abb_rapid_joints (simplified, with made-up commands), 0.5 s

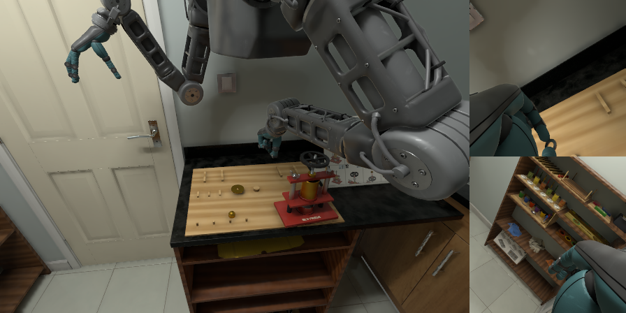R joints 10 11 -9 144 7 -115 16, 412 -206 1342, 0 0 -100, 100 0 0, 96, tips 15 -12 123, 21 106 124, 4 106 125, -13 107 122. L joints -25 44 -85 129 -16 -48 -9, -93 4 1066, 0 1 -100, 9 100 0, 3, tips 18 -33 107, 19 -58 108, 6 -45 65, -10 -42 57. Torso joints 685. Base. Camera 250 593 1465, -28 -81 -51, -94 34 -2
T_ROB_R: MoveAbsJ [9.6,11.4,-8.7,143.8,6.7,-114.8,15.9], v10, fine, tool0;
T_ROB_R: g_MoveTo 96.0;
T_ROB_R: Set_thumb [14.9,-12.0,123.1];
T_ROB_R: Set_index [21.1,105.6,124.2];
T_ROB_R: Set_middle [3.9,106.3,125.3];
T_ROB_R: Set_ring [-12.5,106.7,121.6];
T_ROB_L: MoveAbsJ [-25.0,44.2,-85.1,129.2,-16.1,-47.6,-9.0], v10, fine, tool0;
T_ROB_L: g_MoveTo 3.3;
T_ROB_L: Set_thumb [18.0,-32.9,106.9];
T_ROB_L: Set_index [18.6,-57.5,108.3];
T_ROB_L: Set_middle [6.3,-44.9,64.8];
T_ROB_L: Set_ring [-9.9,-42.1,57.4];
Set_torso [685.0];
Set_base [0.0,0.0,0.0];

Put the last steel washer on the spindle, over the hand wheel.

T_ROB_R: MoveAbsJ [9.6,11.4,-8.8,143.8,6.6,-114.8,15.9], v10, fine, tool0;
T_ROB_L: MoveAbsJ [-45.2,64.9,-82.2,135.3,-50.1,-36.7,15.6], v300, fine, tool0;
T_ROB_L: g_MoveTo 0.0;
T_ROB_L: Set_thumb [18.1,-36.4,105.2];
T_ROB_L: Set_index [19.3,-53.2,106.0];
T_ROB_L: Set_middle [6.3,-45.0,64.8];
T_ROB_L: Set_ring [-10.0,-42.2,57.3];
Set_base [-0.1,0.0,0.0];
